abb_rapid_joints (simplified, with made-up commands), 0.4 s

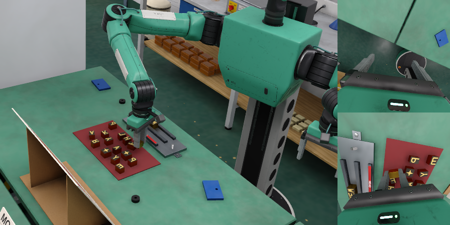R joints 99 38 -114 103 -87 70 -33, 575 -175 57, 0 1 -100, 99 11 0, 27. L joints 113 78 -100 116 -80 99 -141, 468 425 233, 0 0 -100, 0 -100 0, 110. Torso joints 584. Base. Camera 1671 721 1055, -70 -50 -52, -62 78 9
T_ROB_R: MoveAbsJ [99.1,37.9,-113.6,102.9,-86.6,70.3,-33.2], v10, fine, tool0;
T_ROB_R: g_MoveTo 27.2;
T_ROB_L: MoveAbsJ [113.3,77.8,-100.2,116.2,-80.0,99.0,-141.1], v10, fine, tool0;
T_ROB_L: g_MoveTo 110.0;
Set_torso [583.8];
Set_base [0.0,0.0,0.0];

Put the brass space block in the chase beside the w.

T_ROB_R: MoveAbsJ [102.3,45.8,-115.5,118.8,-90.5,70.8,-15.2], v300, fine, tool0;
T_ROB_R: g_MoveTo 0.3;
T_ROB_L: MoveAbsJ [113.0,77.9,-100.4,116.4,-80.3,98.6,-141.2], v10, fine, tool0;
Set_torso [587.1];
Set_base [0.1,0.1,0.0];
